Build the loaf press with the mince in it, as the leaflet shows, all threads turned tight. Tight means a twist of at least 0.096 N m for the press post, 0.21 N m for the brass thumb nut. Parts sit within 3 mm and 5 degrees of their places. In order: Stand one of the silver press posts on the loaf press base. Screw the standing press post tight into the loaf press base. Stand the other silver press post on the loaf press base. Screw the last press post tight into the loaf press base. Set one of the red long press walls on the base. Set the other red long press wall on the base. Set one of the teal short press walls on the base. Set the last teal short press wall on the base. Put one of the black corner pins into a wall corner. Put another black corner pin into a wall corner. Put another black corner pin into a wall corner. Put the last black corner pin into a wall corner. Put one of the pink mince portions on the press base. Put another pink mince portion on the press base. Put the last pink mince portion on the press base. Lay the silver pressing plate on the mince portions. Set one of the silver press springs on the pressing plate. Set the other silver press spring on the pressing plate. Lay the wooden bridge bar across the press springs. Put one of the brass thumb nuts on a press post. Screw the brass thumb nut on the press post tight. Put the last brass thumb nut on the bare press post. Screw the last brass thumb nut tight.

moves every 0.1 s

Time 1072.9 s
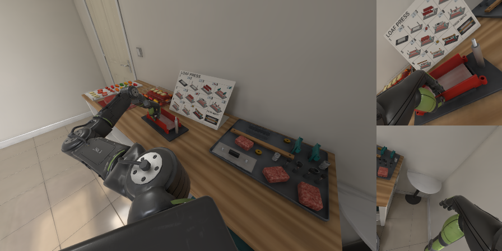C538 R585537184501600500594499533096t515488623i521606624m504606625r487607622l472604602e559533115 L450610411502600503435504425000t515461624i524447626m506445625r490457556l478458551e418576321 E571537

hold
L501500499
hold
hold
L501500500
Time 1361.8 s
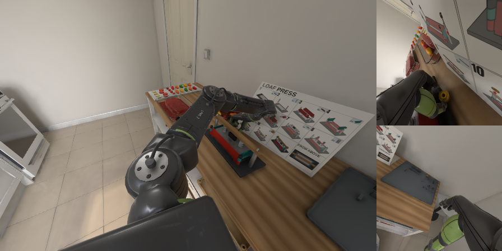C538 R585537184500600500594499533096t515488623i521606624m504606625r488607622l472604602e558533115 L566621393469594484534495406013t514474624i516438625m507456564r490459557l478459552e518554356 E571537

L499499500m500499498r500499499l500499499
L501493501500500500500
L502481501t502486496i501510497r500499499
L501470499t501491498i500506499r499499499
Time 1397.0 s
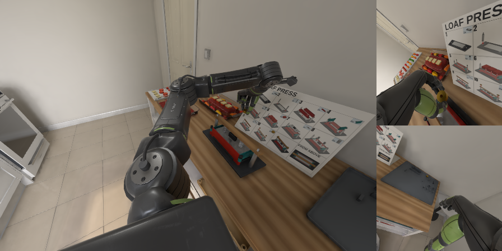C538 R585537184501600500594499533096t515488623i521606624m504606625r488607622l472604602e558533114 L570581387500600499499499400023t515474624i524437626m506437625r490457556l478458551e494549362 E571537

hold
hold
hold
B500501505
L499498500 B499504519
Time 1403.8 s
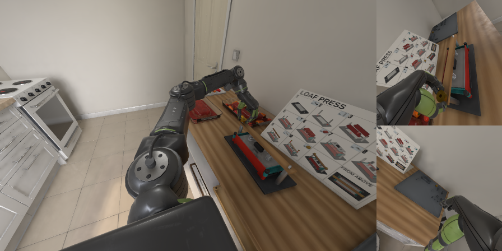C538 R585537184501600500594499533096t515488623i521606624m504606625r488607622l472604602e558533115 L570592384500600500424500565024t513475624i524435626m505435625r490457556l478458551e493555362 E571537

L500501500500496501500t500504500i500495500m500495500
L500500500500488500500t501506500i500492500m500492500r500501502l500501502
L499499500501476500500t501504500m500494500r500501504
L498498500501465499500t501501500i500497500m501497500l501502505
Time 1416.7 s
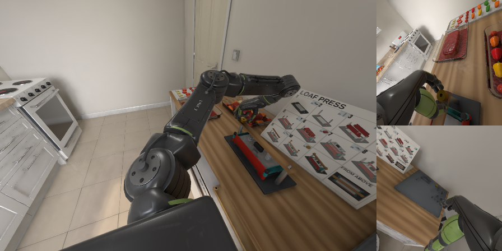C538 R585537184500600500594500533096t515488623i521606624m504606625r488607622l472604602e558533114 L570593384500600500588500453029t515476624i524432625m506432625r490460566l478461559e517541354 E571537

Lt500497500i500505500m500505500
L498498499500504500500t500497500i500501500m500505500
L498499499500519500500t500497500m501500500
L499499500500531500500t500499500i499503500m500501500
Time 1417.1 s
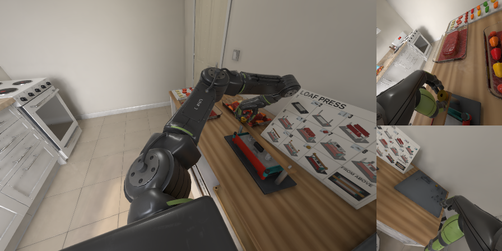C538 R584537184500600500594499533096t515488623i521606624m504606625r488607622l472604602e558533115 L569592384500600500582500443025t515473624i524432626m506434625r490460566l478461559e517539353 E571537

L500499500500542500500t500493498i499507498m500503498r500500499l501500499
L499499500499549500500t501487496i499510497m500508497r500500497l501500497e460496513
L499499500499551500500t501484496i499510497m500508497
L500499499500551500500t500487497i499508498m500506498r500500497l501500497
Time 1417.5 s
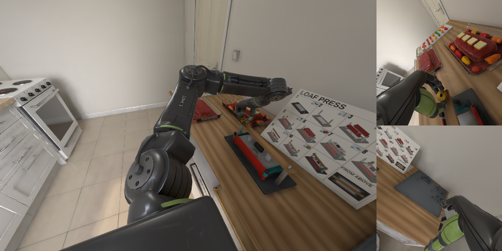C538 R585537184500600500594499533096t515488623i521606624m504606625r488607622l472604602e558533115 L569593384500600499525499403022t516472624i524435625m506436625r490460563l479461557e501538358 E571537

L500499499500551500500t500490498i499506499m500504499r500500497l501499497
L500499499500551500500
L500499499500551501500m500505498r500500497l500500498
L500499499500550501500t501490497m500506498r500499497l500500498
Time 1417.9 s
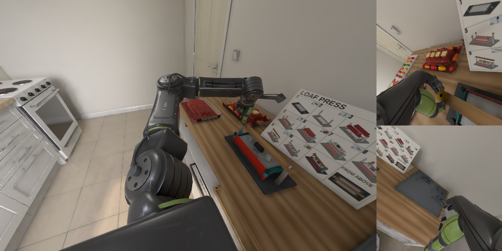C538 R585537184501600500594499533096t515488623i521606624m504606625r488607622l472604602e559533114 L570593384499600500451500413023t515472624i524434626m506435625r490460560l479460554e482546362 E571537

L500500499499549500500t501489497i498508498l500500498
L500500499499548500500t501486496i498509497m500508497r500499498l500499498
L500500499500546500500t501485496
L500500499500543500500r499499499l500499499
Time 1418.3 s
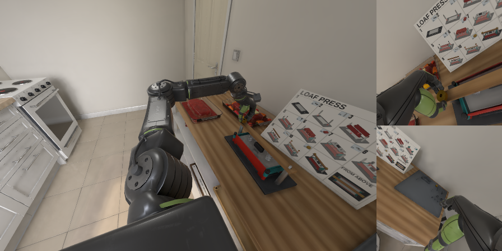C538 R585537184501600500594499533096t515488623i521606624m504606625r488607622l472604602e559533114 L570593384500600499409499457022t515472624i524435625m506435625r490459557l479460552e473552361 E571537

L500500499500543501500l500499499
L500500500500544501500
L500501499500546501500t502485496i499508498r500499499
L500501499500548500500
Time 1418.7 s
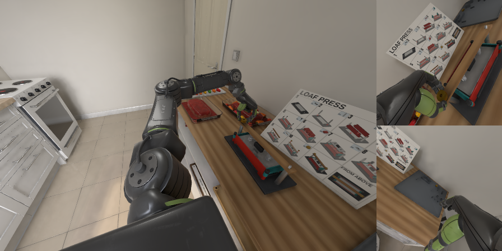C538 R585537184501600500594499533096t515488623i521606624m504606625r488607622l472604602e559533115 L570592385499600500404499530022t515472624i524435625m506436625r490458556l478459551e480551362 E571537

L500501499500545500500
L500501498500538501500
L499500498500523501500
L499500498500510501500
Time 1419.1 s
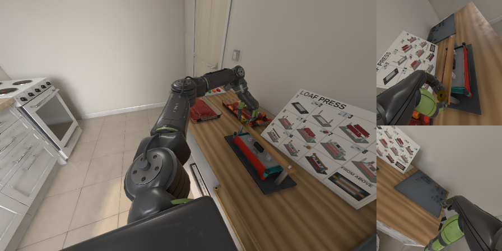C538 R585537184501600500594499533096t515488623i521606624m504606625r488607622l472604602e558533114 L570592384501600500427500569022t516473624i524435625m506436625r490458556l478459551e494550362 E571537

hold
hold
L498500499500499500500t500486496i499507498m499505498r500499500
L498500499500498500500t500494498i500503499m500502499
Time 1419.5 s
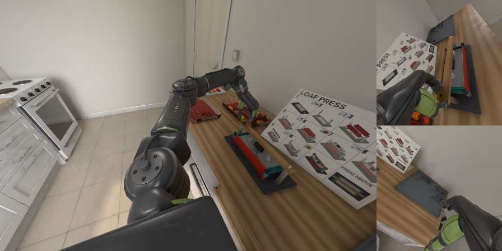C538 R585537184501600500594499533096t515488623i521606624m504606625r488607622l472604602e558533114 L570592384501600500428501569022t515473624i524435625m506436625r490457556l478459551e495550362 E571537

L499500499500496501500t500501500i500499500m500499500r500501500
L499500499501493501500t501503500i500497500m501498500r500501500
L499500499501483500500t501504500i500495500m500496500
L499499500500472500500t500505500i500494500m500493500r500501502l500501502
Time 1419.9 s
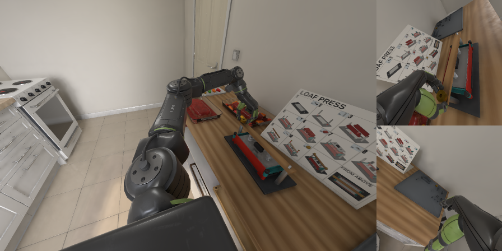C538 R585537184500600500594500533096t515488623i521606624m504606625r488607622l472604602e558533114 L570593384500600500416500554030t516477624i524431625m506433625r490458556l478459551e490551362 E571537

L498498500500463499500t500503500r500501506l500502505
L498498499501458499500t499501500l500501504
L499498498501456499500e471503498
L500497498500455499500r500500502l501500502
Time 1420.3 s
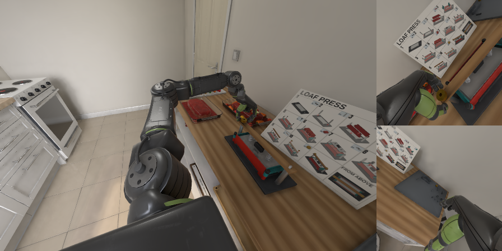C538 R585537184501600500594499533096t515488623i521606624m504606625r488607622l472604602e559533114 L570593384499600500400499495036t515479624i524428625m506428625r490459562l478460555e476552362 E571537

L501497498500456499500r500500502
L500499499500456499500r500500502l500500502
L500498499500455499500r500500502l500500502
L500498499500452500500r500500502
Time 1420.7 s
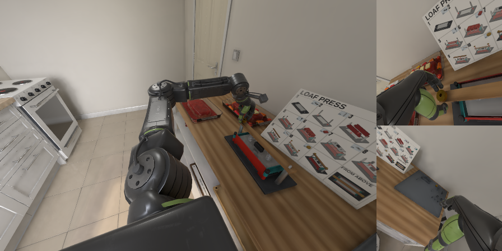C538 R585536184501600500594499533096t515488623i521606624m504606625r488607622l472604602e559533115 L570592384500600499424500435036t515479624i524428625m506428625r490459565l478460558e474553362 E571537

L500498499500449500500l500500502e528484501
L501499499501446500500
L501498499501444500500e544479497
L500499499500443500500
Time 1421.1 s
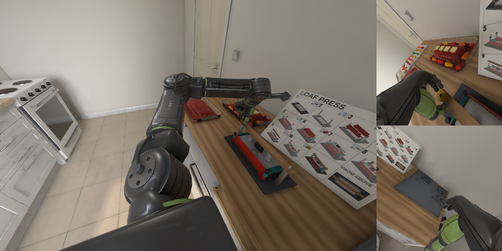C538 R585537184501600500594499533096t515488623i521606624m504606625r488607622l472604602e558533115 L570593384501600500495500400036t515479624i524428625m506428625r490459566l478460559e488546362 E571537

L499499500500442500500e553484490
L499500499500443501500
L499499499500443501500
L500499498500448500500t500496500i500505500m500504500e546498484
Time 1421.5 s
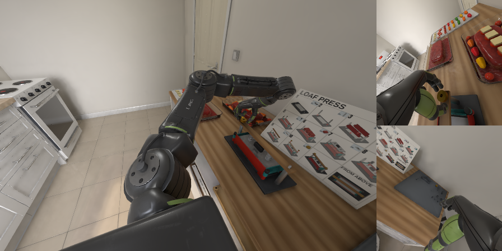C538 R585537184500600500594499533096t515488623i521606624m504606625r488607622l472604602e558533115 L569593384501600500564499423036t515479624i524428625m506428625r490459566l478460559e509542357 E571537

L500499499501457500500e537494483
L499498499501471500500i499505500m500504500e525494487
L498498499500487500500t500497500i499505500m500504500
L498499499500503500500t500497501i499500500m500504501
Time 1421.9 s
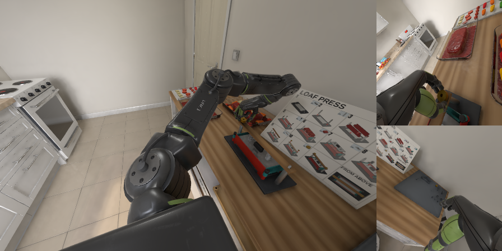C538 R584537184500600500594499533096t515488623i521606624m504606625r488607622l472604602e558533115 L569592384500600500591500458027t515475624i524433626m506433625r490459566l478460559e520540352 E571537

L499499500500518500500m500504501
L499499500499532500500t500502500i500499500m500502500
L499499500499543500500t500495499i500506499m500502499e466493512
L499499500500548500500t501488496i500509498m500504497r500500497l501500498
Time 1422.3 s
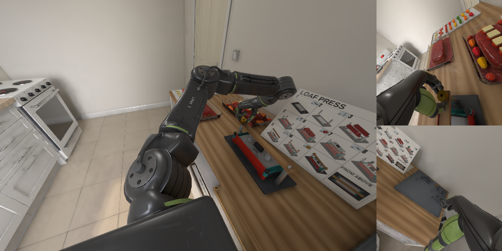C538 R585537184500600500594499533096t515488623i521606624m504606625r488607622l472604602e558533115 L569593384500600500558500419024t515473624i524433625m506435625r490459566l478460559e510538356 E571537

L500499500500550500500t501487496m500505497
L500499500499550500500t501489497r500500497l501499497
L501499500499551500500m500504499r500500497
L501499500500551500500l500500498
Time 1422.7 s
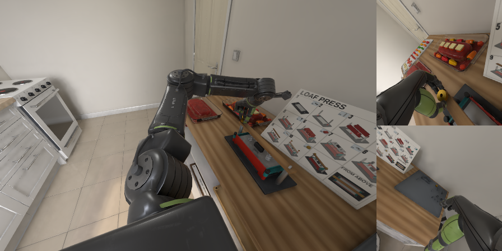C538 R585537184501600500594499533096t515488623i521606624m504606625r488607622l472604602e559533115 L569593384500600499497499400023t515472624i524434625m506436624r490459562l479460556e492542361 E571537

L501499499500551500500r500500497l500500498
L501499499500550500500
L501500499500550500500r500499497l500499498
L501500499500549500500
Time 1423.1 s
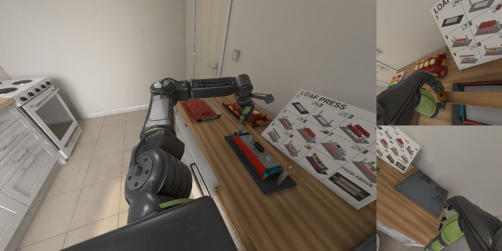C538 R585537184501600500594499533096t515488623i521606624m504606625r488607622l472604602e559533114 L570593384500600500429500429023t514472624i524434625m506435625r490459559l479459554e476551362 E571537

L501500499500546500500t503489497m500505498r500499497l500499498
L500500499500543501500t503487497i498508498m500506498l500499498
L500500499500543501500t503485496i498509498r499499498e506496500
L501501498500544501500t502484496m500506498l500500499
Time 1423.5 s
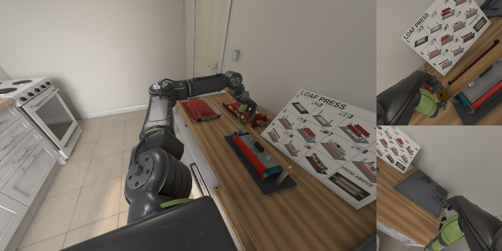C538 R585537184501600500594499533096t515488623i521606624m504606625r488607622l472604602e559533114 L570592385500600500400500495022t516472624i524434625m506436625r490458556l478458551e475552362 E571537

L500501498500545501500
L500501498500548501500r500499500
L500501498499545501500
L499501498499537501500
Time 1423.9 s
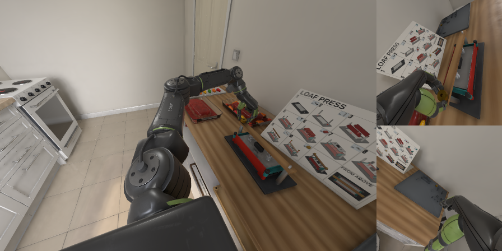C538 R585537184501600500594499533096t515488623i521606624m504606625r488607622l472604602e558533114 L570592385500600500418500557022t516472624i523434625m506437625r490457556l478458551e488549362 E571537

L499501497500525501500
hold
L498500498500503501500
hold
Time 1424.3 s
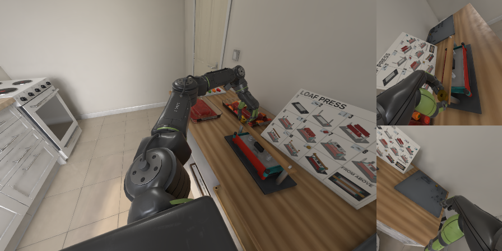C538 R585537184501600500594499533096t515488623i521606624m504606625r488607622l472604602e558533114 L571592385501600500428501569022t516473624i523435625m506437625r490457556l478458551e495549361 E571537

Lt501485496m500504499
Lt500493498i500504499m500502499
L498501498501498501500t500501500i500499500m500499500
L498501498501497501500t500502500i500497500m500498500
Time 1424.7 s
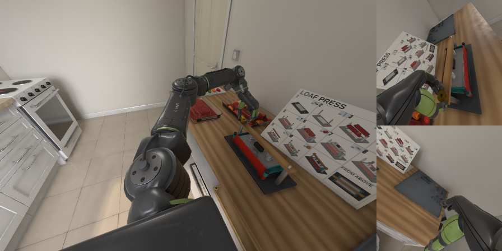C538 R585537184500600500594499533096t515488623i521606624m504606625r488607622l472604602e558533114 L571592384501600500427500568024t515475624i524434625m506436624r490457556l478458551e495549362 E571537

L498500499500496501500t500504500i500495500m500495500
L498500499500488501500t500505500i500494500m500492500r500501502l500501502
L499499499500476500500i500496500m500492500r500503504l501502503
L498498500501465499500t500502500m500496501r500502506l501502506
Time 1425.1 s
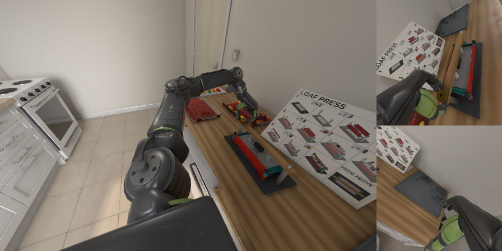C538 R585537184500600500594500533096t515488623i521606624m504606625r488607622l472604602e558533114 L570593384499600500412499548036t515479624i524428625m506428625r490459559l478460554e488550362 E571537

L498498500501458499500r500501504l500500504
L499498499500456499500l500500502
L500498498500457499500t500499500r500500502l500500502
L500498498500457499500
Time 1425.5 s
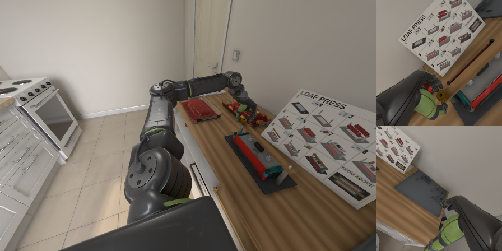C538 R585537184501600500594499533096t515488623i521606624m504606625r488607622l472604602e559533115 L570593385500600500401500485036t515479624i524428625m506428626r490459563l478460557e475553362 E571537

L500498498500456499500r500500502e494499499
L500498499500455500500r500500502l501500501
L500498499501453500500r500500502
L500499499501450500500
